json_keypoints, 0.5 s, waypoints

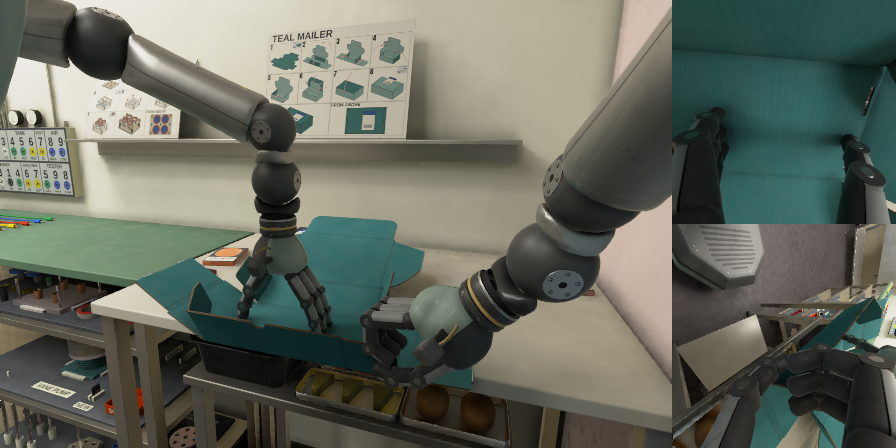R 360 -337 38, 11 70 -70, 11 69 71, 0, tips 0 0 145, 23 11 108, 0 11 108, -23 11 108. L 478 -131 17, 0 -1 -100, -3 100 -1, 126, tips 0 76 145, 23 -74 147, 0 -74 146, -23 -74 146. Base. Camera -68 -441 315, 91 35 -21, 36 -93 0
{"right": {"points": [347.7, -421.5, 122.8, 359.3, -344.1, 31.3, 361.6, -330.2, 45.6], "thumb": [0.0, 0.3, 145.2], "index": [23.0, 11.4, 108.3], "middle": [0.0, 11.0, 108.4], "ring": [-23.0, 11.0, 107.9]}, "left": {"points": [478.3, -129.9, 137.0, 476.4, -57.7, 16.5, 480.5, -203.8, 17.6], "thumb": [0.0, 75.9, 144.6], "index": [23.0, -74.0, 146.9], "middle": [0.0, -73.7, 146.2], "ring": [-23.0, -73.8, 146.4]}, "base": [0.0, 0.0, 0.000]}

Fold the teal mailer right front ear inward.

{"right": {"points": [414.3, -410.2, 142.8, 425.9, -332.8, 51.4, 428.1, -318.9, 65.6], "thumb": [0.0, 0.0, 145.3], "index": [23.0, 11.5, 108.2], "middle": [0.0, 11.7, 108.2], "ring": [-23.0, 11.2, 107.8]}, "left": {"points": [477.6, -127.6, 128.2, 475.3, -58.6, 8.4, 479.5, -195.9, 8.0], "thumb": [0.0, 70.9, 147.0], "index": [23.0, -68.0, 147.9], "middle": [0.0, -69.6, 148.5], "ring": [-23.0, -70.6, 148.6]}, "base": [-0.1, 0.0, 0.000]}
